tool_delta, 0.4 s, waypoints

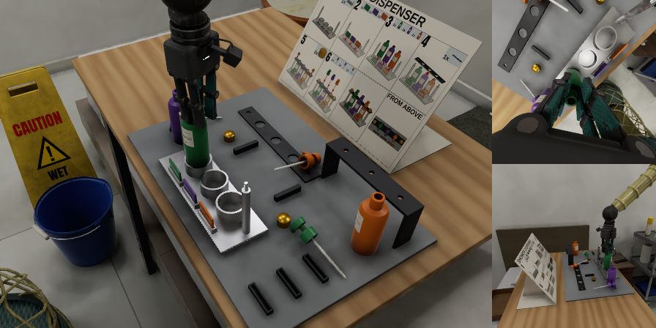R -88 478 644, 0 100 0, -59 0 -81, 19. Camera 653, 0 69 73, 100 0 0

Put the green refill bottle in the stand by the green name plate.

R501500520500500501481
